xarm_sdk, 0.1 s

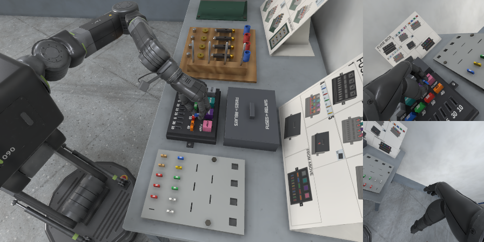R 395 -183 322, 0 0 -100, 100 0 0, 96, tips 15 -12 123, 21 106 124, 4 106 125, -13 107 122, -28 104 102. L 482 327 77, 22 -4 -98, -98 3 -22, 4, tips 14 -39 123, 23 -61 126, 6 -56 124, -10 -43 56, -22 -42 50. Base. Camera 663 -86 655, -30 51 -81, 90 43 -6
right.set_servo_cartesian([395.3, -183.3, 322.1, -179.9, 0.0, 90.0])
right.set_gripper_position(850)
right.move_thumb(14.9, -12.0, 123.1)
right.move_index(21.1, 105.6, 124.2)
right.move_middle(3.9, 106.3, 125.3)
right.move_ring(-12.6, 106.7, 121.6)
right.move_little(-28.1, 104.3, 102.2)
left.set_servo_cartesian([481.8, 327.4, 77.3, -167.4, -2.1, -91.9])
left.set_gripper_position(37)
left.move_thumb(14.0, -39.3, 122.6)
left.move_index(23.3, -60.5, 125.8)
left.move_middle(6.0, -56.3, 124.1)
left.move_ring(-10.1, -43.2, 56.0)
left.move_little(-22.0, -41.9, 50.4)
base.move(0.0, 0.0, 0.0)

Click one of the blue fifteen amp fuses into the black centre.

right.set_servo_cartesian([395.8, -183.5, 321.9, -179.9, -0.1, 90.0])
left.set_servo_cartesian([509.7, 289.7, 77.1, -167.5, -2.1, -82.4])
left.move_thumb(14.0, -38.7, 122.9)
left.move_index(23.3, -60.4, 125.8)
left.move_middle(6.0, -57.0, 124.2)
left.move_ring(-10.3, -43.3, 55.9)
left.move_little(-21.6, -42.0, 50.3)
base.move(0.1, 0.0, 0.0)
